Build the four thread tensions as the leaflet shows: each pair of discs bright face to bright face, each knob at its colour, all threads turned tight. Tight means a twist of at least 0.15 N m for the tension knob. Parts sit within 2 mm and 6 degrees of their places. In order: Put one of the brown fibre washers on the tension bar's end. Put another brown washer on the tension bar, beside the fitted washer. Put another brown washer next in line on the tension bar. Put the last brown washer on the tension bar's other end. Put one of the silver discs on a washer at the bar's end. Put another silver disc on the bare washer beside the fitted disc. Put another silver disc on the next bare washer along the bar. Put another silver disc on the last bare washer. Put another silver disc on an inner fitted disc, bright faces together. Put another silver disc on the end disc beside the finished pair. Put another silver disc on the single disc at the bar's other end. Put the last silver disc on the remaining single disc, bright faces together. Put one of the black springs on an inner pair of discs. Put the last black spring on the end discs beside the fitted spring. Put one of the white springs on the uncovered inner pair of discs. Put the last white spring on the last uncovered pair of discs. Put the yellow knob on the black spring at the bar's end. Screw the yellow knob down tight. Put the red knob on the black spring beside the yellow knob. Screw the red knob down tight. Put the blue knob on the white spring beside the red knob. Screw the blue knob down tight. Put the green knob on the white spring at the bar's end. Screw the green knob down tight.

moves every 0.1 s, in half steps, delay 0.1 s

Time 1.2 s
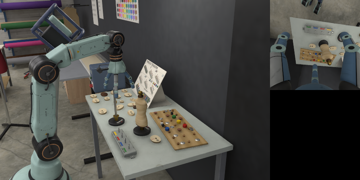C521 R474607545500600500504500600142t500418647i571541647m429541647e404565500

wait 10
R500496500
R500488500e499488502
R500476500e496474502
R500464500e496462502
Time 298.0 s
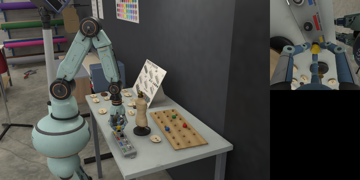C521 R469678577500600500410500544031t500477646i521511646m480512646e443533581

hold
R500500500500502500500t500504500i496498500m504498500
R500500500500504500500
R500500500500508500500t500505500i496498500
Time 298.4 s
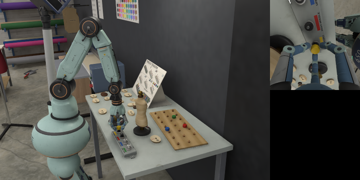C521 R469678577500600500410500544026t500479646i518510647m482511646e443533581

R500500500500520500500t500505500i498499500m504498500
R500500500500552500500t500501500m501499500
R500500500500586500500t500508496i488494494m511493494
R500500500500602500500t500516491i478488487m520487487
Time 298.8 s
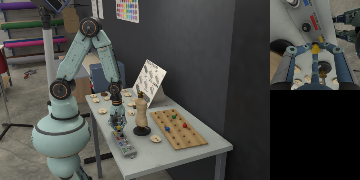C521 R469678577500600500426500568024t500481647i518510647m483511647e443533581

R500500500500604500500t500521488i472485481m526484482
R500500500500606500500i473486482
R500500500500606500500m524484483
R500498500500604500500
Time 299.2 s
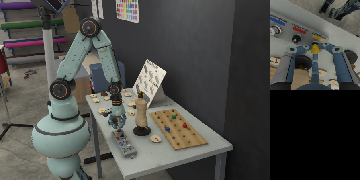C521 R469678577500600500505500600020t500483646i517508646m485510645e443533581

R500498500500606500500
R500500500500604500500
R500500500500606500500
R502498501500604500500
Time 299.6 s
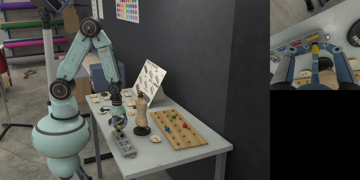C521 R469678577500600500575500567020t500483646i517508646m485510645e443533580

R502498501500606500500
R502500501500606500500
R502500501500606500500
R500498500498606499500i473488483
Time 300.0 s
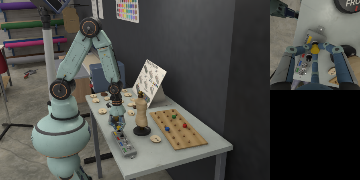C521 R469678577500600500600500494020t500482646i516508646m485509646e443533580

R500498500498602499500
R502500501500588500500
R501500498500570500500
R501498498500554500500
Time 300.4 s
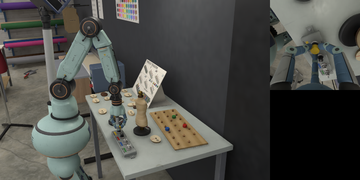C521 R469678577500600500579500438020t500483646i516509646m485509646e443533581

R502498501500544500500
R501500498500536500500
R501498498500530500500
R500498500500524500500
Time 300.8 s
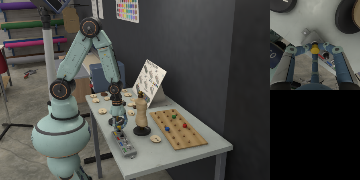C521 R469678577500600500553500415020t500482646i516508646m485509646e443533580

R501500498500518500500
R501498498500516500500
R500498500498514499500
hold
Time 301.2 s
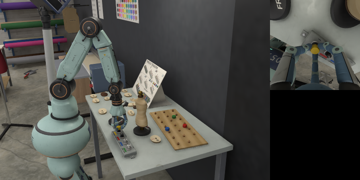C521 R469678577500600500542500409020t500482646i516508646m485509645e443533581

R501498498500502500500
Ri473489483m523483483
hold
Rt500516492i479491488m518487488
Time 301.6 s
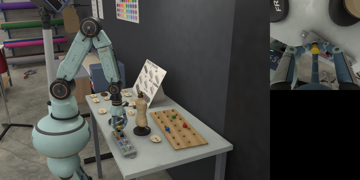C521 R469678577500600500541500409020t500482646i516508646m485509645e443533581

Rt500506498i492497497m507496497
R501498498500496500500t500499500i501500500m499501500
R500500500500492500500t500497500i503502500m498502500
R500500500500482500500m498502500
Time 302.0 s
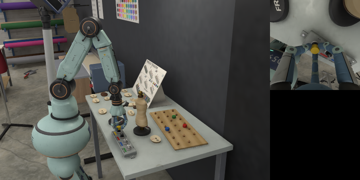C521 R469678577500600500544500410024t500480646i518509646m483510646e443533581

R500500500500448500500
R500500500500414500500
R500500500500396500500
R500500500500394500500
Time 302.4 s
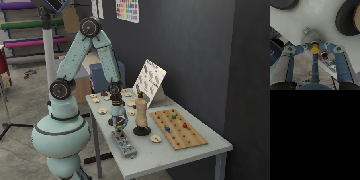C521 R469678577500600500585500447027t500479646i519510646m482512646e443533581

R500500500502394501500t500499500m499500500
R500500500502394501500
R500500500500394500500t500499500i501501500m499500500
R500500500500400500500t500499500m498500500
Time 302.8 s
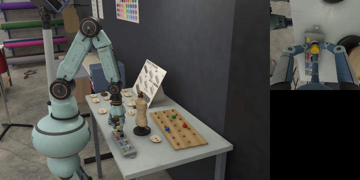C521 R469678577500600500597500523028t500478646i520510646m481512646e443533581

R500500500500436500500t500499500i501502500
hold
hold
R500500500500500500500i500500501
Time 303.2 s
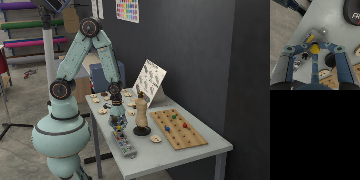C521 R469678577500600500587500549031t500477646i521512646m480512646e443533581

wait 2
Rt500504501i495497500m503498501
hold
Rt500505500i495497500m504498500
Rt500506500i499500500m505497500
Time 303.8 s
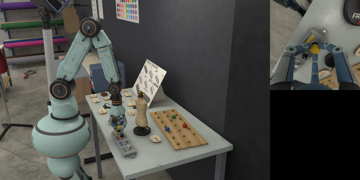C521 R469678577500600500587500549024t500480647i517510647m483510647e443533581

Rt500501499m505497499
Rt500506497i492495496m506497497
Rt500513493i482489490m516491491
Rt500518491i477487486m520489487
Rt500517492i479487487m519489488
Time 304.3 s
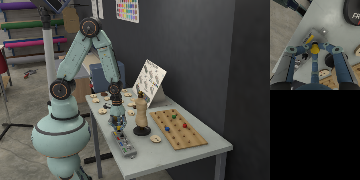C521 R469678577500600500587500549020t500482646i516509646m485509646e443533581

Ri480488488
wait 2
R500500500500524500500
R500500500500548500500
R500498500500558500500
R500498500500560500500t500517492i477489487m519487488
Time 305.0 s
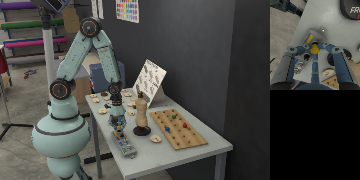C521 R469678577500600500597500523020t500482646i517508647m486510646e443533580

R502500501500560500500t500519490i474488484m521485486
R502500501500558500500t500521489i471487482m522483484
R501498503500552500500t500523488i470487481m523482483
R501498503500544500500i469488481
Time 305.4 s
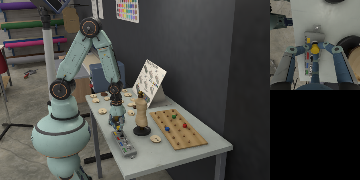C521 R469678577500600500599500485020t500482646i518507646m487510646e443533580

R502498501498536499500
R502498501498530499500
R502498501500524500500i469489481m522481483
R502498501500522500500
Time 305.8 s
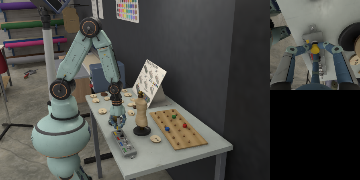C521 R469678577500600500592500461020t500482646i518507647m487511646e443533580

R502498501500518500500i468490481m521479483
R502498501500516500500
hold
hold
